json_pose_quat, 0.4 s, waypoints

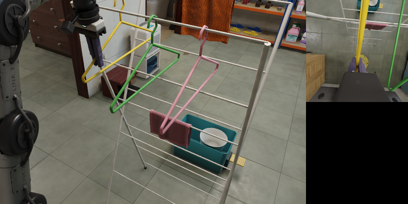R 416 131 1146, 14 0 -99, -1 -100 0, 7. Camera -97 -366 1498, 70 41 -58, 52 -86 3
{"arm": {"position": [0.416, 0.131, 1.146], "rotation": [0.001, -0.997, 0.003, -0.071], "gripper": 0.007}}

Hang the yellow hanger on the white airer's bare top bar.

{"arm": {"position": [0.383, 0.132, 1.158], "rotation": [0.000, -0.997, 0.003, -0.073], "gripper": 0.000}}
